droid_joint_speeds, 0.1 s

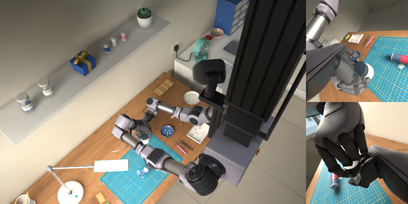R joints 39 -7 43 57 -84 -28, 533 11 97, -58 57 -58, 70 71 0, 47, tips 17 14 125, 23 76 126, 5 75 125, -12 43 56, -28 40 51. L joints 46 -8 39 -153 104 62, 529 9 132, 0 0 -100, 60 80 0, 32, tips 16 -13 125, 23 -75 126, 5 -45 62, -12 -43 55, -28 -41 51. Torso joints 583. Base. Camera -101 668 1719, 37 -46 -81, -81 -58 -5

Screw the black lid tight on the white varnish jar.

[-0.08, 0.00, 0.13, 0.00, 0.34, 0.25, 0.66, 0.000, 0.000, 0.000, 0.000, 0.000, 0.000, 0.000, 0.000, 0.000, 0.000, 0.000, 0.000, 0.000, 0.000, 0.000, -0.06, 0.12, 0.13, 0.29, -0.40, 0.73, 0.59, -0.010, 0.005, 0.000, -0.009, 0.011, 0.000, 0.000, 0.000, 0.030, 0.000, 0.020, 0.030, 0.010, 0.010, 0.030, 0.000, 0.000, 0.000, 0.00]
